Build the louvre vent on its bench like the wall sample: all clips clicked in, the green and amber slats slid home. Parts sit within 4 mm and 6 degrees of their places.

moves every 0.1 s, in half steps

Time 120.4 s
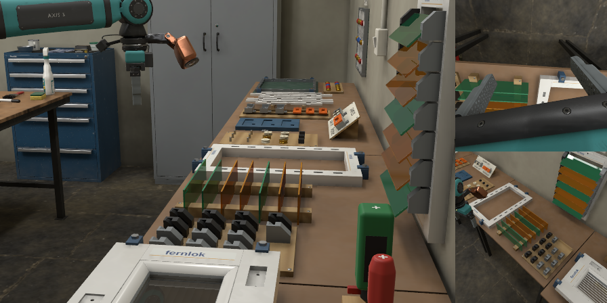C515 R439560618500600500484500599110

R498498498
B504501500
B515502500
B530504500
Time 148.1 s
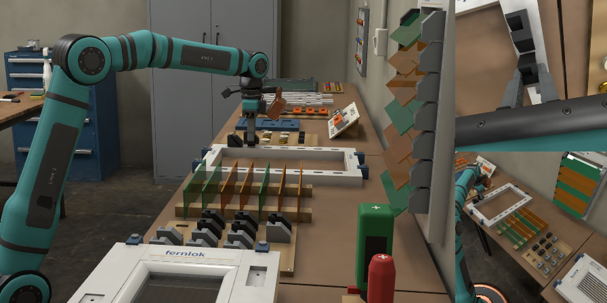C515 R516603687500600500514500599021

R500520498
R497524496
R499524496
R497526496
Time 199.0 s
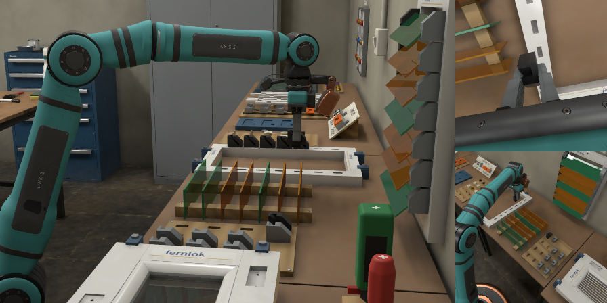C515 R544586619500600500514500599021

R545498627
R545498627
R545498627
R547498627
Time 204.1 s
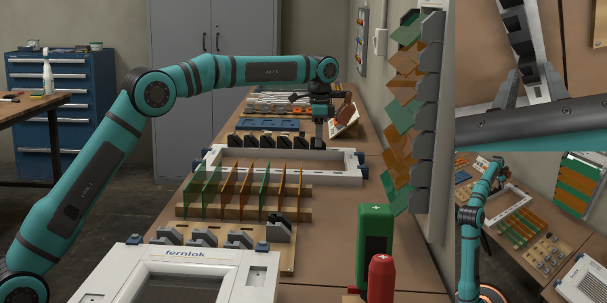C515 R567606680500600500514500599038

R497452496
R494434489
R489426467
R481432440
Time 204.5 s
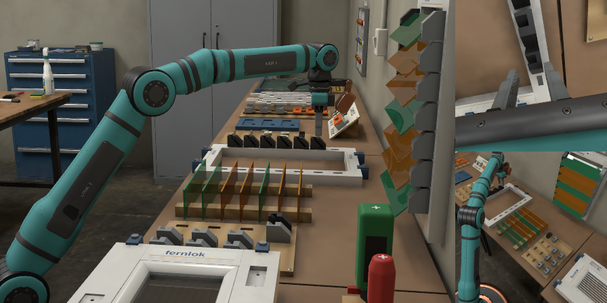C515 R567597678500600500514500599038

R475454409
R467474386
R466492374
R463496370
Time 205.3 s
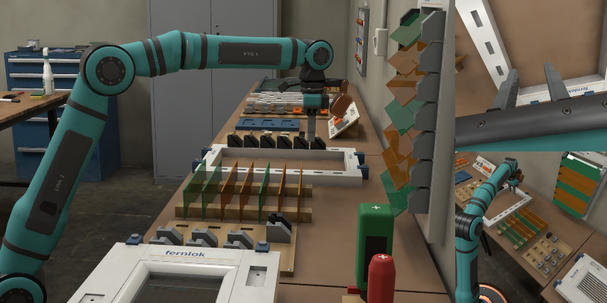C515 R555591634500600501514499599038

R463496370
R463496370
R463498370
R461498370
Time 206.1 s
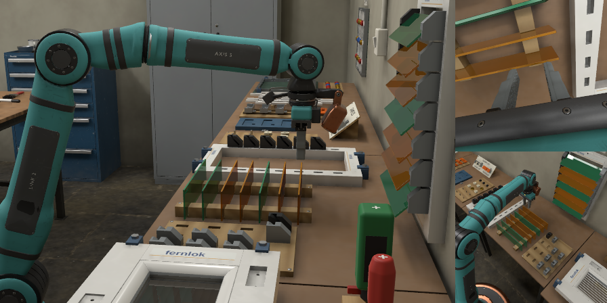C515 R542591589500600500514500599038

R461498372
R461498372
R463496370
R463498370
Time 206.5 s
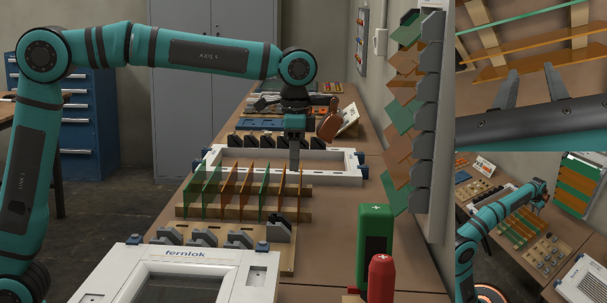C515 R536591566500600501514499599038

R463496372
R463498372
R463498374
R464498378
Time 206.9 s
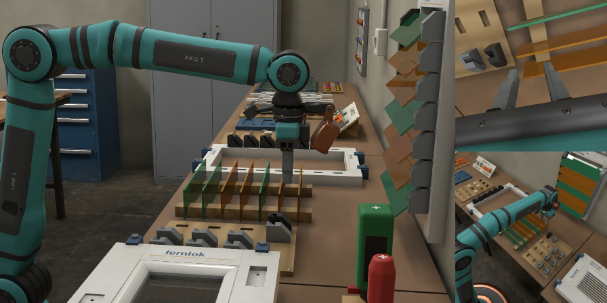C515 R530591546500600501514499599038

R468510393
R473524415
R484536448
R491538477
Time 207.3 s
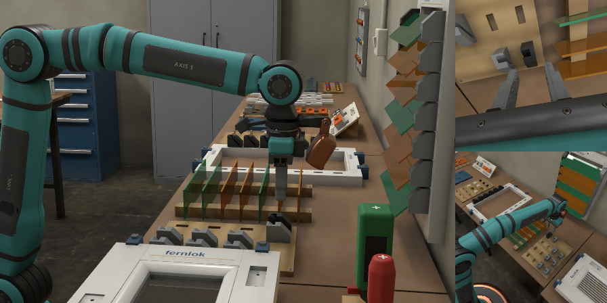C515 R525595529500600501514499599038

R497526494
hold
hold
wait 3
R497498505
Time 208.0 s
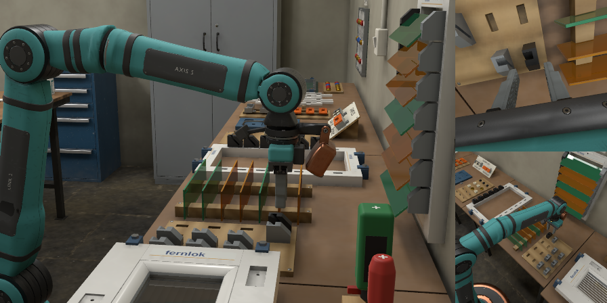C515 R525598528500600500514500599038

R497498507
hold
hold
hold
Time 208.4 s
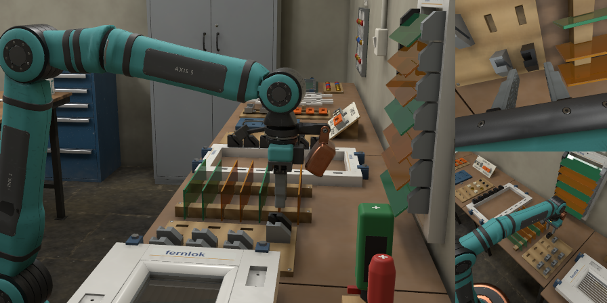C515 R525598529500600500514500599038

R498510500
R498526500
R498544502
R498552502
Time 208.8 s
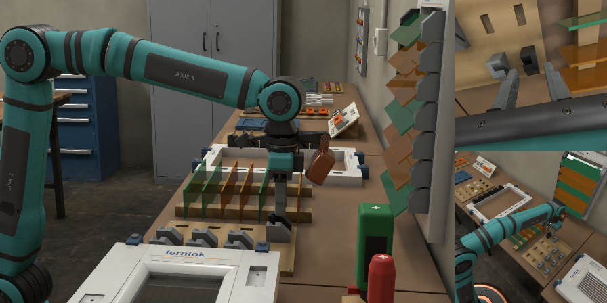C515 R525604529500600500514500599038

R496550503
R496540503
R496522503
R498508502
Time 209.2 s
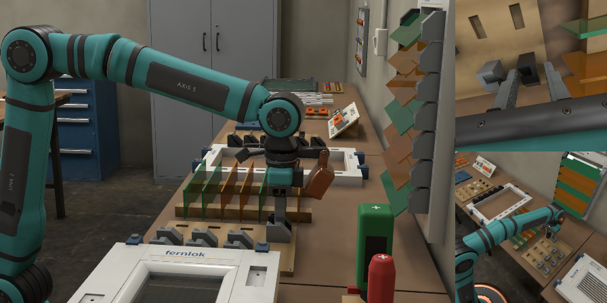C515 R525611529500600500514500599038

hold
R498498500500500500462
hold
hold
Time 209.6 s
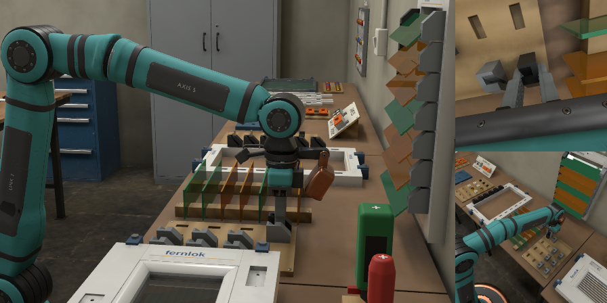C515 R525611529500600500514500599021

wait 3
R498494502
R498486502
R498474502
R498452500
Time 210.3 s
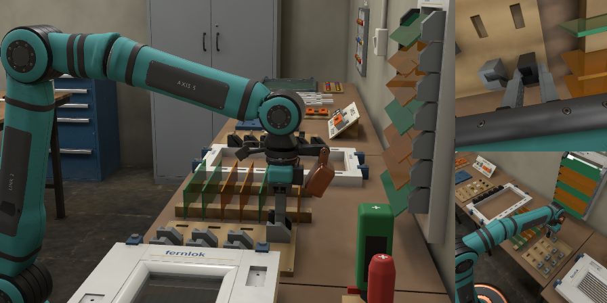C515 R525608529500600500514500599021

R498430502
R501404510
R505392523
R518404552
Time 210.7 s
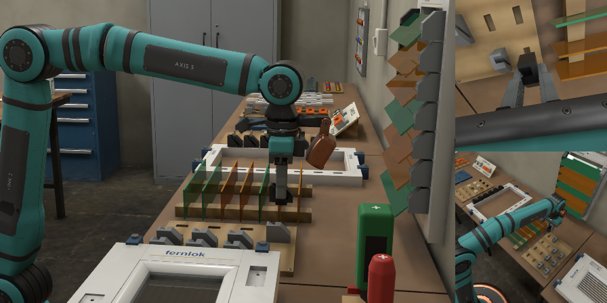C515 R526592531500600500514500599021

R528430579
R538464608
R542484621
R543496627
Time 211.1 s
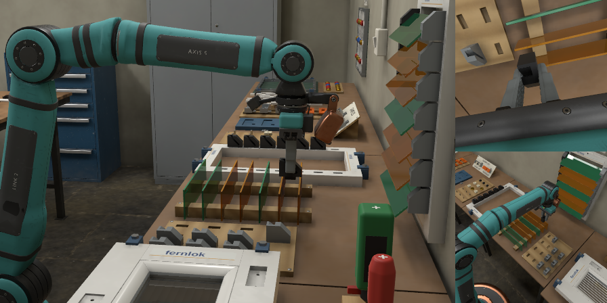C515 R533586549500600499514501599021

R543496627
R543498627
R545498629
R545498629
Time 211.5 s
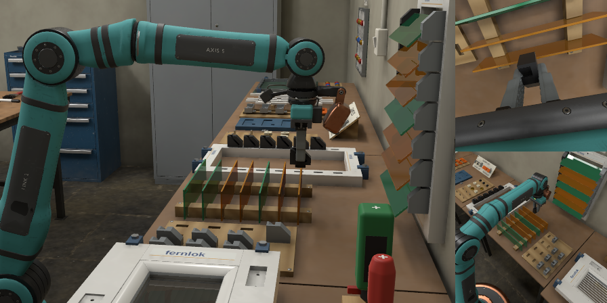C515 R540586569500600499514501599021

R545498629
R545498627
R545498627
R545498627
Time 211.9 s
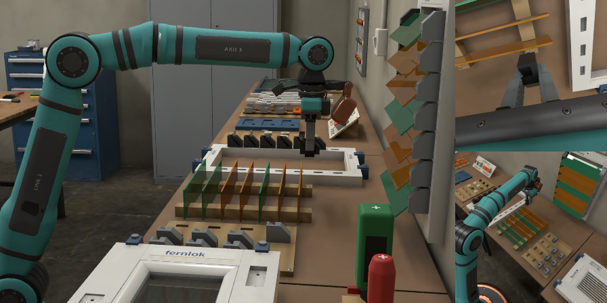C515 R549586594500600499514501599021

R545498627
R543498627
R545498627
R545498627
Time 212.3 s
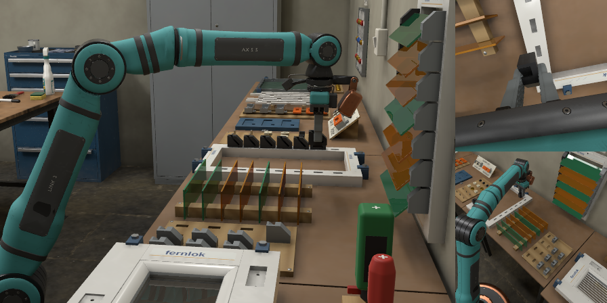C515 R558586617500600499514501599021

R544498625
R544498625
R544498625
R544498625
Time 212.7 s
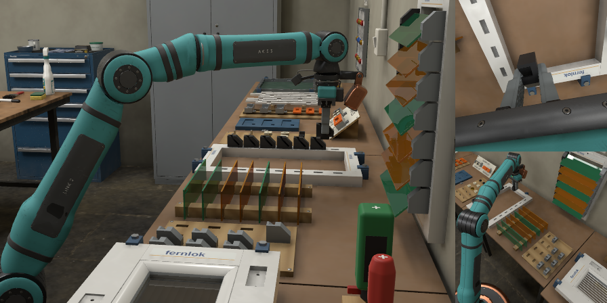C515 R566586640500600500514501599021

R544498625
R544498625
R544498625
R544506621
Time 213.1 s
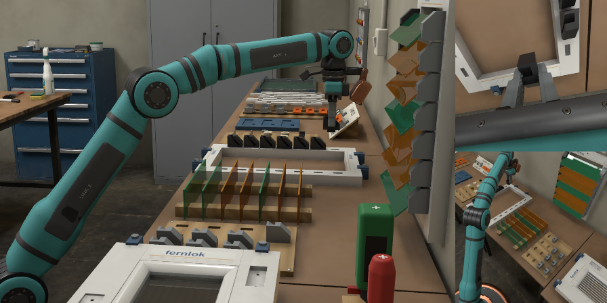C515 R574586662500600500514500599021

R539518614
R531544588
R521564560
R510566529
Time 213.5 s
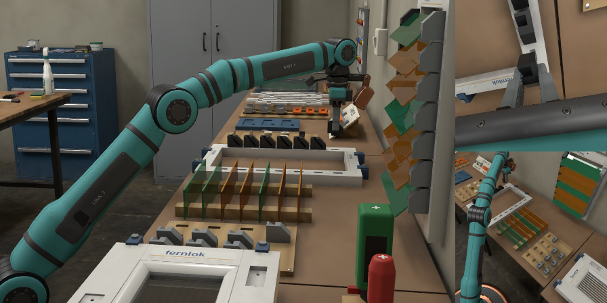C515 R580595677500600500514501599021

R501550510
R498528502
hold
hold
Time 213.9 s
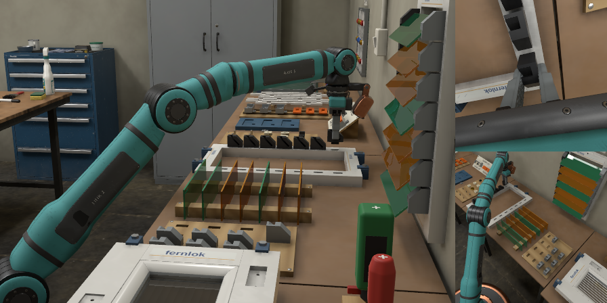C515 R580600679500600500514500599021

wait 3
R499496494
R499496492
hold
hold
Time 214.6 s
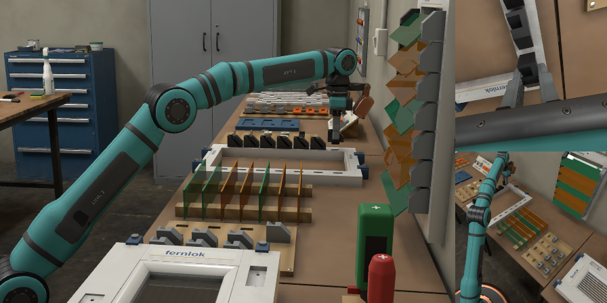C515 R580600678500600500514500599021

hold
R498508498
R497518496
R497524496500500502500
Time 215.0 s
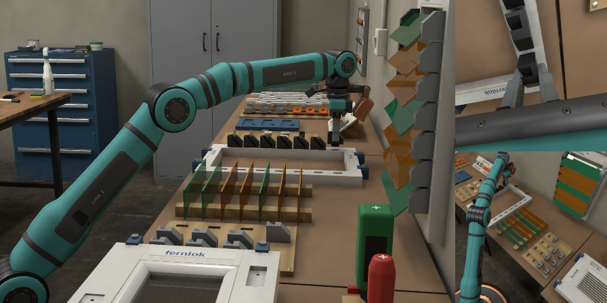C515 R580602678500600500514500599021

R497520496
R498518498
R498520498
R497524496
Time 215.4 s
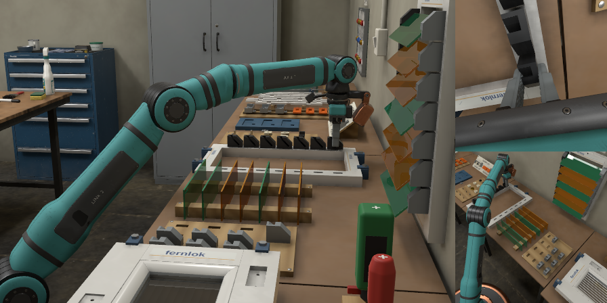C515 R580606678499600500514500599021

R497522496
R499526496
R499532496
hold
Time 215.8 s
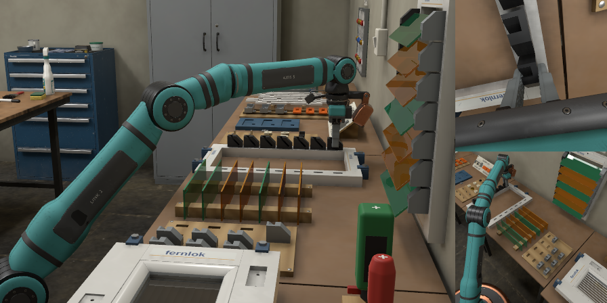C515 R580606678500600501514499599021

hold
R497520496
R497510496
R497500496
R497492496
R497490496
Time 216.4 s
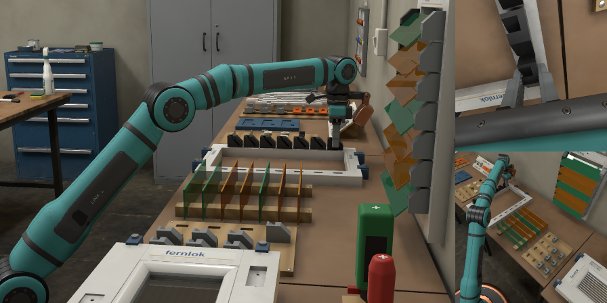C515 R580606678499600501514499599021

hold
hold
R497494496500500500517
R497496496
R497498496
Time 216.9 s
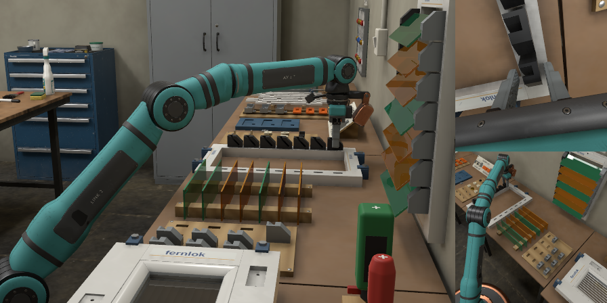C515 R580606678500600501514499599038

R500500498
R498490498
R497474496
R495452497
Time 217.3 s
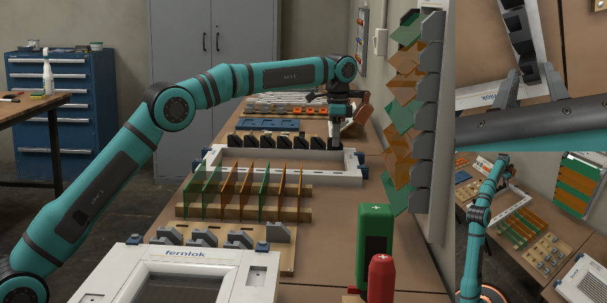C515 R580604678499600501514500599038

R495434491
R482426474
R469430452
R449450425
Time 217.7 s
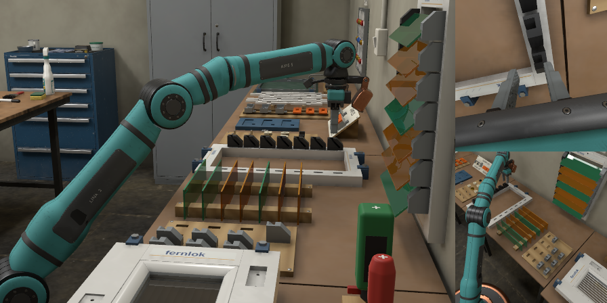C515 R577593673499600501514500599038

R438474404
R430492391
R427496387
R425496388
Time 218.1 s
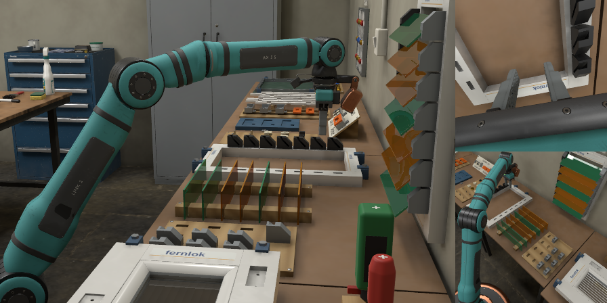C515 R565591654499600501514499599038

R425496388
R425496388
R425496388498500500500
R425496390
